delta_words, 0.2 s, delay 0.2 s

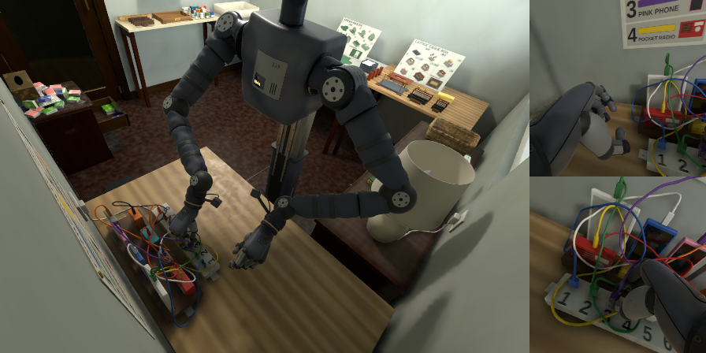R -160 799 417, 19 94 -27, -70 -6 -71, 0, tips 15 38 124, 16 56 125, 7 45 63, -10 43 56, -22 42 52. L -13 713 334, -63 75 -18, 16 36 92, 18, tips 17 -24 107, 17 -70 108, 6 -44 74, -10 -40 66, -22 -39 59. Base. Camera 856, 9 72 69, 99 -12 0

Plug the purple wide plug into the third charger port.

R down 14 away 3 cw 5t503526488i505474487m500500500r500500500l501499500 L near 1i500500500m500500500r500500500l500500500 B500500500
